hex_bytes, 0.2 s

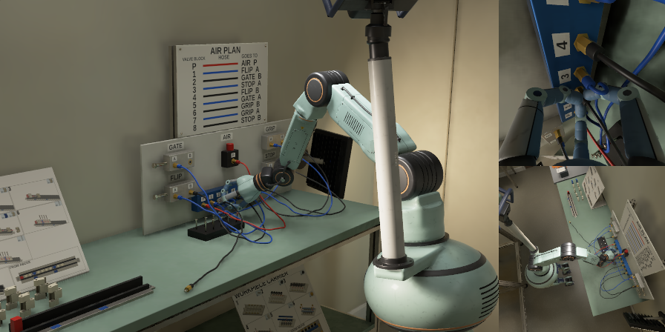R -90 598 2172, -82 48 32, 16 72 -68, 5, tips 0 -7 129, 11 5 134, -11 5 134. Base. Camera 659, 0 21 98, 100 -1 0

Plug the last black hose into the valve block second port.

800800800800800800F49800800800800800800800800800800800800
